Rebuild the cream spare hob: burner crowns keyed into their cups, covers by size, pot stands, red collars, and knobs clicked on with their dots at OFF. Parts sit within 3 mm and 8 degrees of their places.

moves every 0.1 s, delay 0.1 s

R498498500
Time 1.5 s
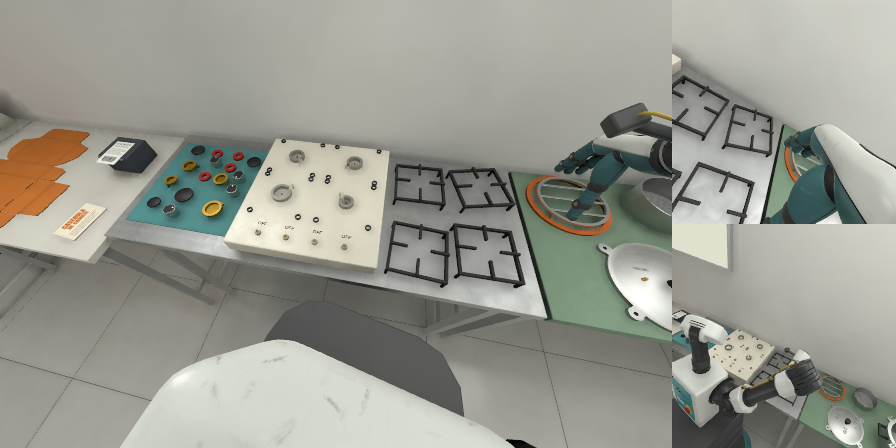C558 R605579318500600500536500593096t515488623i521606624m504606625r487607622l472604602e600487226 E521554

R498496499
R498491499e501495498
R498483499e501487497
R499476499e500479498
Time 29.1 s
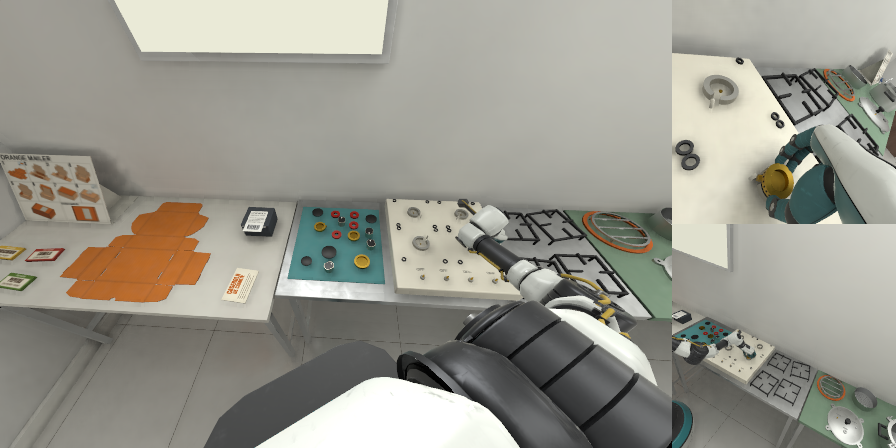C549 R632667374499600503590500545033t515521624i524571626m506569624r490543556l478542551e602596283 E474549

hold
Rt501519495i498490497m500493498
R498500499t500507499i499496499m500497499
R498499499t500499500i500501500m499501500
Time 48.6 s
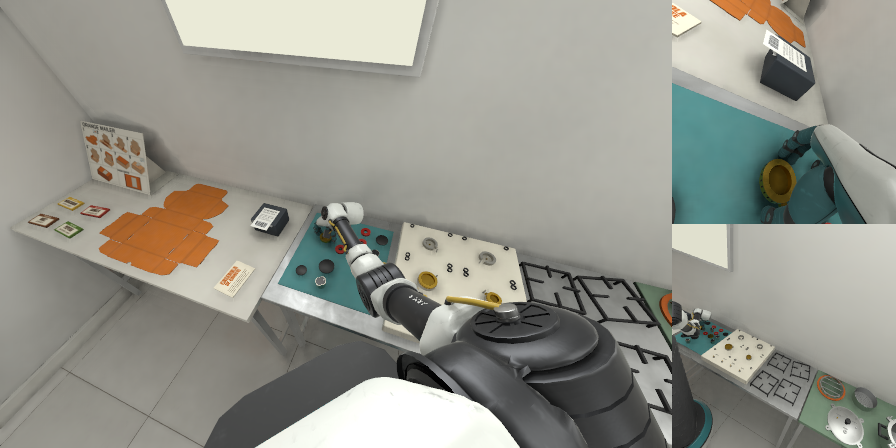C549 R491683393500600500422500563058t515511625i524585626m506583626r490540566l478539559e527616304 E474549

Rt500504500i500497500m500495500
Ri500496500m500495500
Rt500503500i500496500m500495500
Rt500504500i500496500m500495500
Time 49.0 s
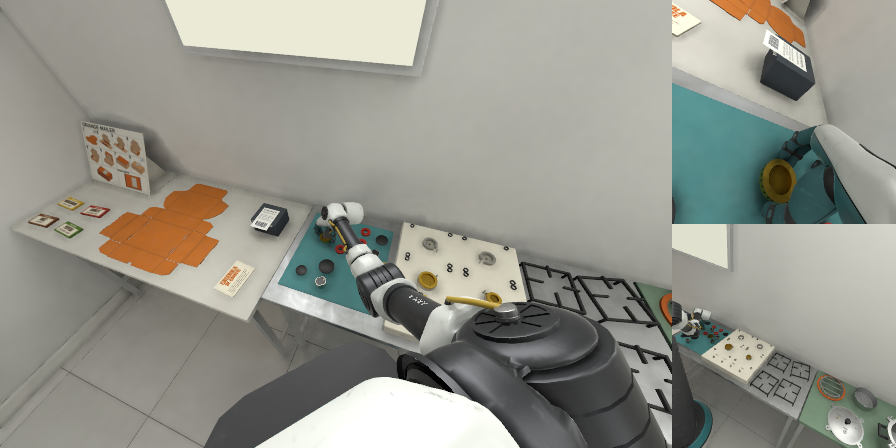C549 R491683393500600500422500563047t515516625i524579626m506576626r490540566l478539559e527616304 E474549

Ri500495500m500499500
R499497498t500504500i500494500
Rt500499500i500494500
R500496498t500505499i500497499m500495499
R501493499t501515498i499494499m500491498r500500498l501501498
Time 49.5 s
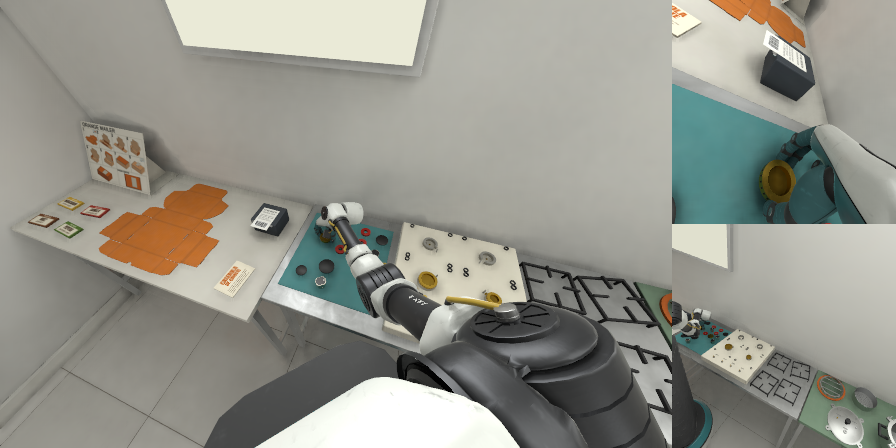C549 R491683392500600500422500563046t515515625i524576626m506576626r490540566l478539559e527616303 E474549

R504490498500502500500t502525495i499491498m500488497r500500497
R511483497500506500500t502525495i499489498l501500497
R521477494500511500500t502525494i499487497m500487496r500500497l500500498
R536471491500519500500r500500497l500500498
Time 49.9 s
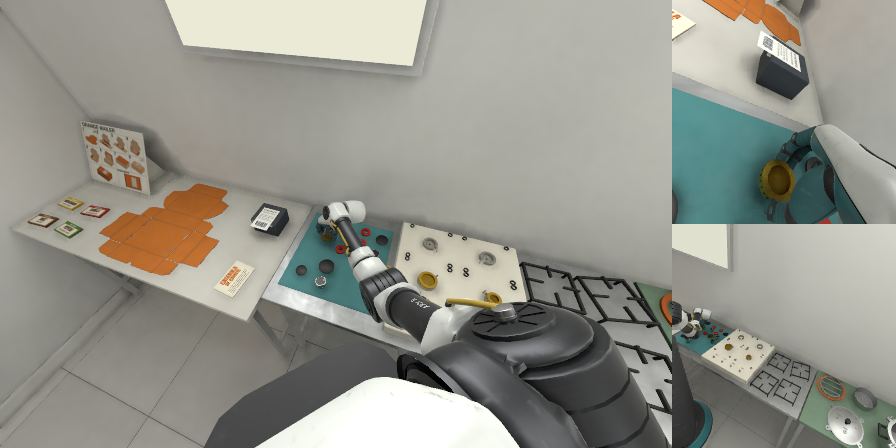C549 R496677391500600500429500570042t515518624i524576625m506574625r490540562l479539556e531619300 E474549

R549470487500527500500l500500498
R560474484500533500500r500500497l501501498
R566479483500537500500
R570483483500539500500r500501497l500501498
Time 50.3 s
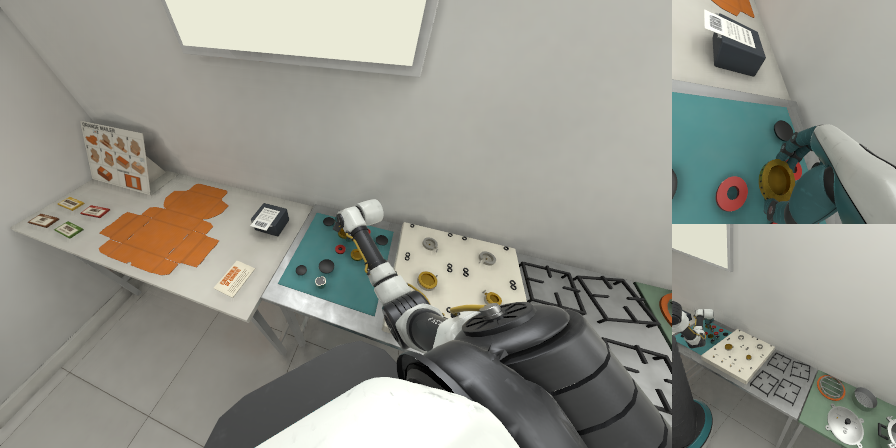C549 R519668386500600500466500594042t515517624i524576625m506574625r490540559l479540554e546626288 E474549

R571484484500540500500
R572486483500539500500
R572487483499540499500i498488498r499501498l500501498
R572488483499540499500
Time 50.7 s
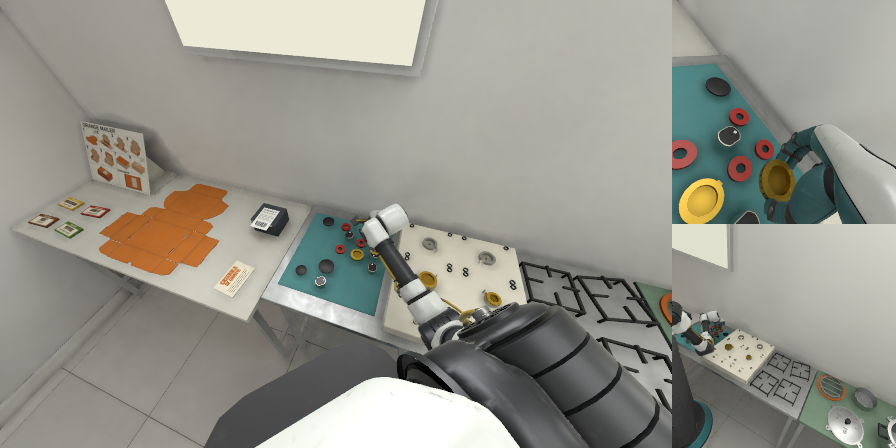C549 R547663380500600500518500598042t515517624i524576625m506574625r490541557l478541552e564625280 E474549

R572488484499540499500
R573489483500540500500r500502499
R573490483500540500500
R573491483499540499500
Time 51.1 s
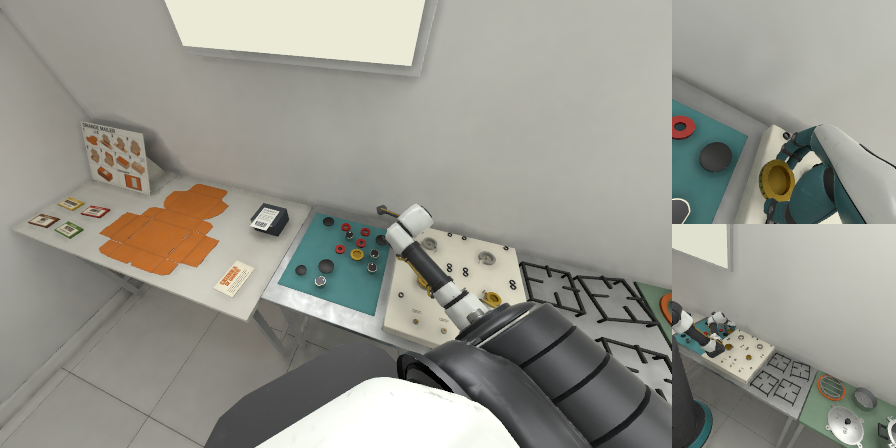C549 R571660374499600500560500580042t515518624i524576625m506574625r490543556l478542551e584617278 E474549

R573493483499540499500
R573496483499541499500
R573499483499541500500
R573501483499540500500
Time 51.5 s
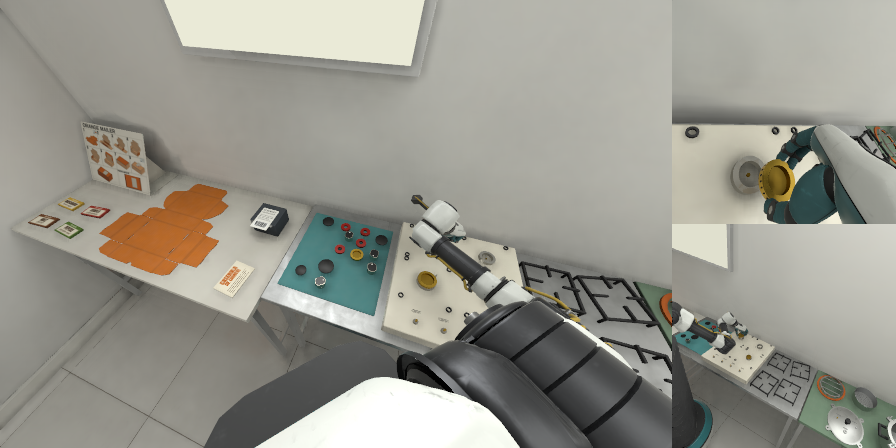C549 R599659368499600500592501538042t515518624i524576625m506574625r490543556l478542551e598603280 E474549

R573502483499540500500
R570503484500539499500
R564504485500536499500
R551504487500529499500
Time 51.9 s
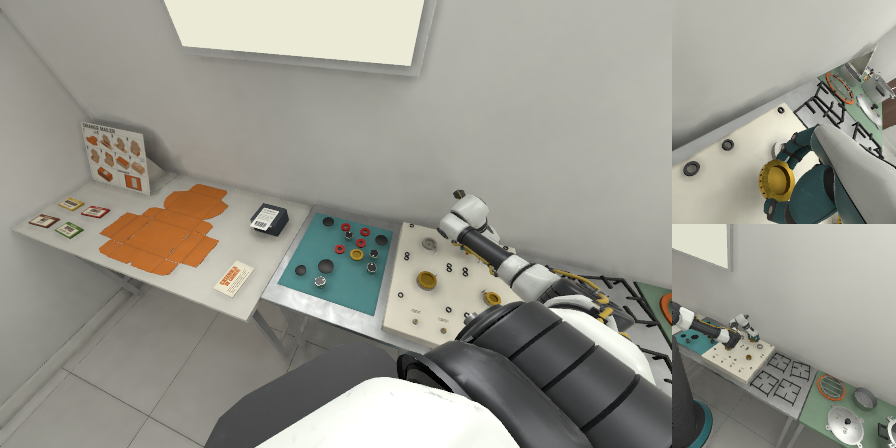C549 R629661362499600500599501483042t515518624i524576625m506574625r490543556l478542551e601595285 E474549

R536505490499521500500
R520504494499512500500
R509502496500506499500
R502499498
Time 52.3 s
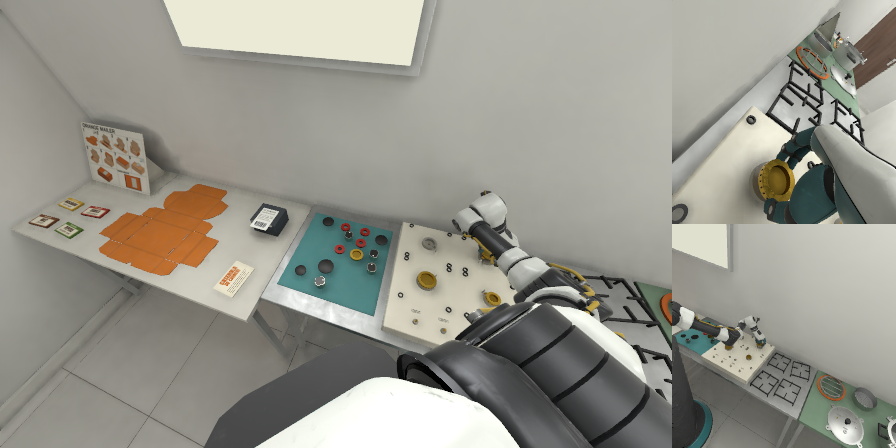C549 R637663360499600499595501468042t515518624i524576625m506574625r490543556l478542551e598597289 E474549

hold
hold
hold
R499498499499500500500
R499499500498501500500
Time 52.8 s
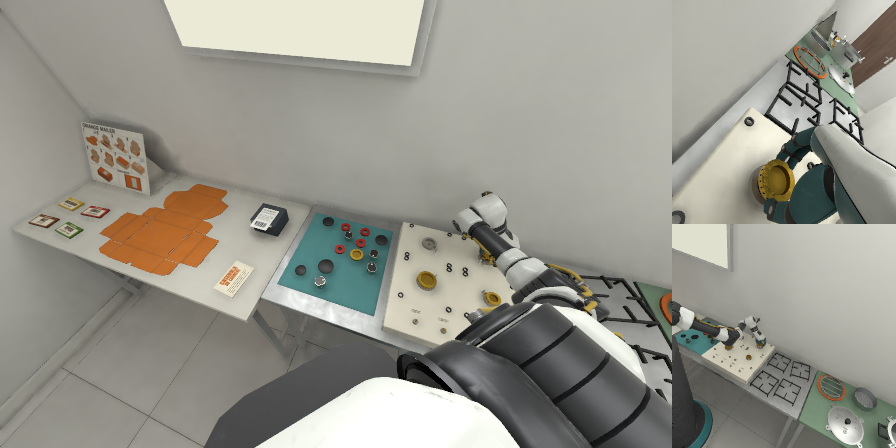C549 R637663360500600500595500468042t515518624i524576625m506574625r490543556l478542551e598597289 E474549

R498500500498502500500
R498501500498502500500
R498501499
R498502499
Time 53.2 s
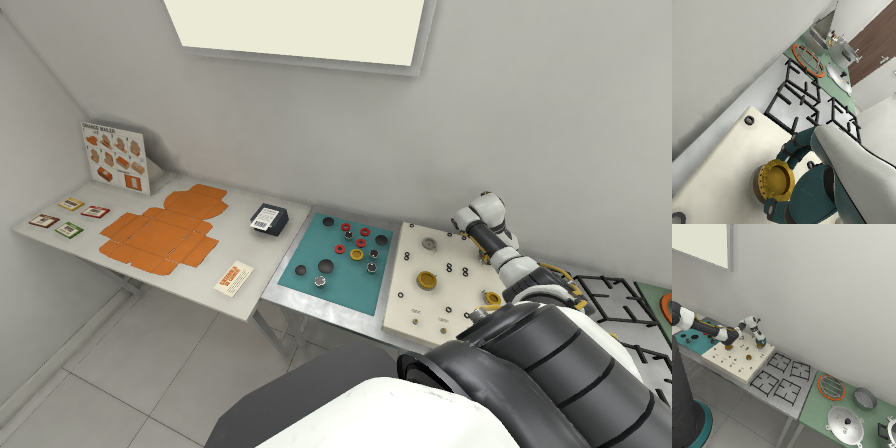C549 R637664360499600497594500466042t515518624i524576625m506574625r490543556l478542551e594600291 E474549

R499502499
R500501499
R499501499
R499501499
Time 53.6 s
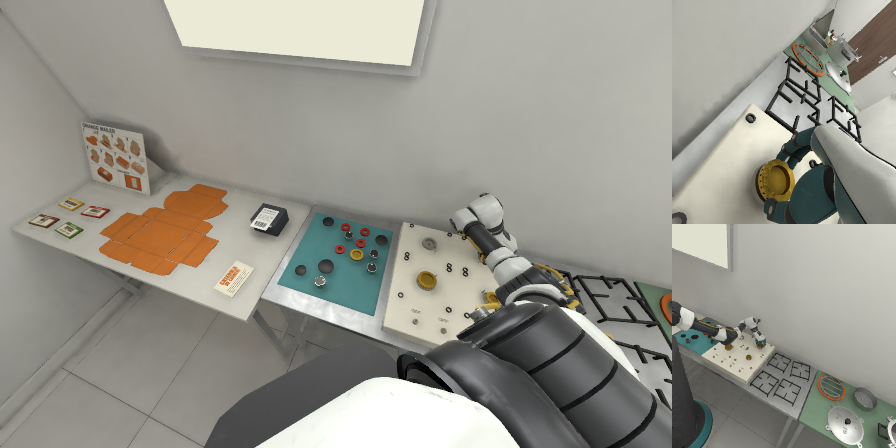C549 R637666360500600497594499466042t515518624i524576625m506574625r490543556l478542551e593601292 E474549

R498502499
R498503499
R498503499
hold
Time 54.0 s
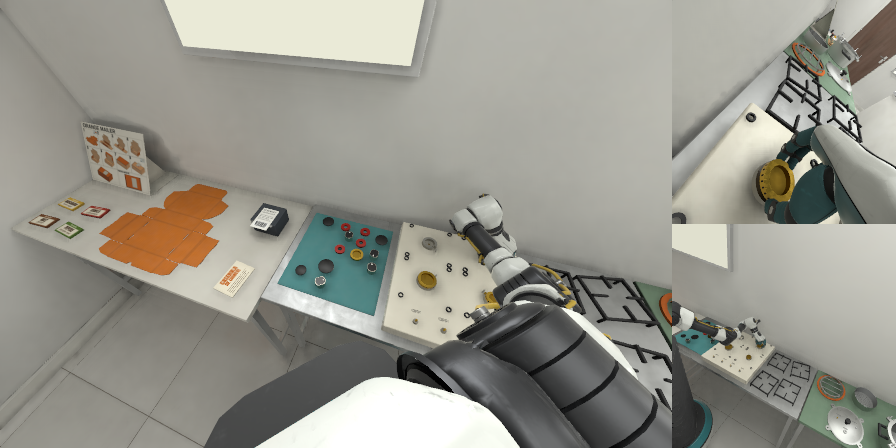C549 R637668360499600497594499466042t515518624i524576625m506574625r490543556l478542551e592602293 E474549

hold
hold
Rt502518497i499490499m500490498
R499497499t501506499i500497499m500497499
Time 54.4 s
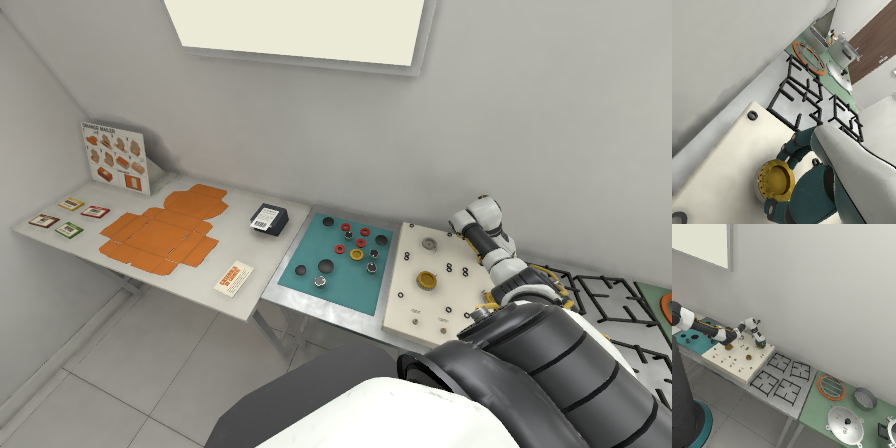C549 R637668360500600497594499466042t515518624i524576625m506574625r490543556l478542551e592602292 E474549

Rt500499500i500501500m500501500
Rt500497500i500503500m500503500
Rt500495500i500505500m500505500
R499496499t500488500i500513500m500513500r500498504l501498502
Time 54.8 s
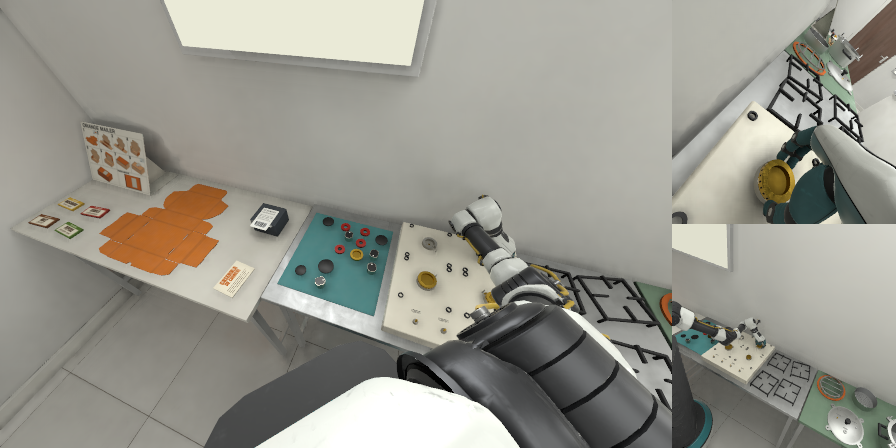C549 R637668360500600497594499466051t515513624i524580625m506579626r490543556l478542551e592601292 E474549

R499495499t500490500i500509500r500499504l501497503
R498492499t500494500i500505500m500507500r500498507l500499504
R493489499500496500500t500499500l500499503
R486485500500491500500t500501500r500500504
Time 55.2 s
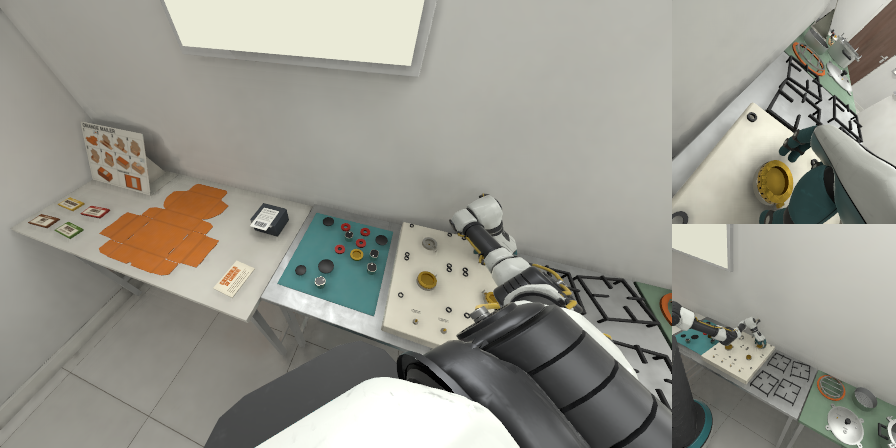C549 R637666360500600497594499467068t515505625i524588625m506588626r490541562l478540555e594600291 E474549

R474484501500482501500r500500502l500500502
R462484503500474501500r500500502l500500502
R450488504500467501500
R442491505501462501500r500500502l501500502
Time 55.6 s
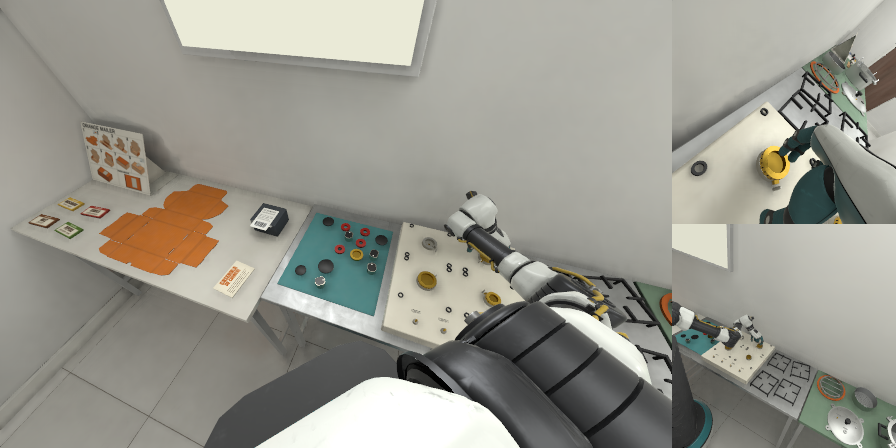C549 R621660362500600497600500504067t515506625i524588625m506588626r490541565l478539558e603595283 E474549

R440494504501460501500
R441496505501461502500l501500502
R441497506500460502500l500500501
R440498507500459501500r500499500
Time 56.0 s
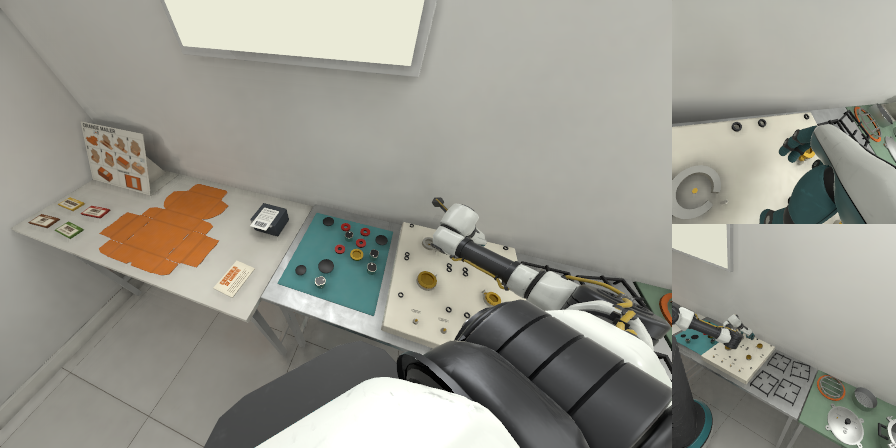C549 R599659364500600498584501554067t515506625i524588625m506588626r490541566l479539559e607592277 E474549

R439500506501459501500
R439502506501459501500
R439504507501459501500
R441506507501460501500
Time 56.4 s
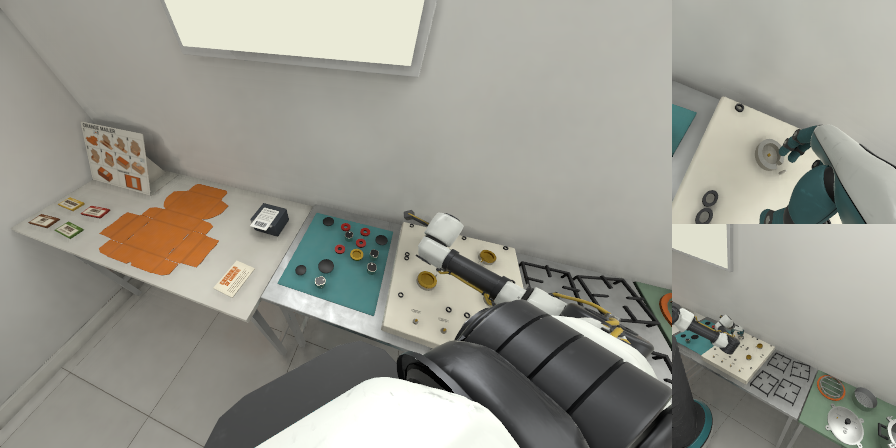C549 R576660366500600498544501590067t515506625i524588625m506588626r490540566l479539559e602602272 E474549

R442508507501461501500
R441510506501460501500
R440511507501460501500
R442511506501461501500
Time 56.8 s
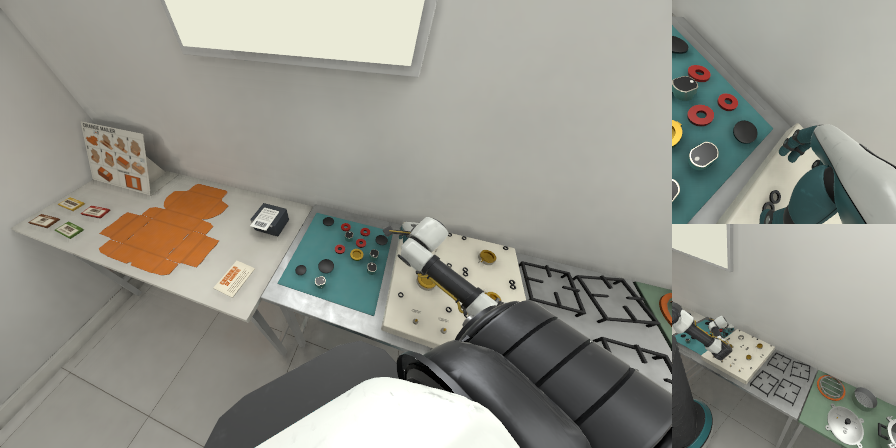C549 R557664368500600499500501600067t515506625i524588625m506588626r490540566l479539559e590614270 E474549

R442513507501461501500
R441514506500460500500
R442515506500461500500
R446515506500463501500
